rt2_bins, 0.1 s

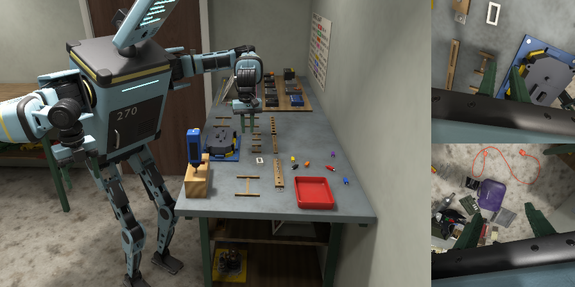R 352 -376 144, 1 0 -100, 17 99 0, 70. L 485 251 117, 4 -3 -100, -71 -70 -1, 22. Base. Camera 1212 -695 650, -62 65 -44, 74 68 -4

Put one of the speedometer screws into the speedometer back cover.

0 128 128 128 128 128 128 93 137 129 128 129 129 100 203 128 128 128
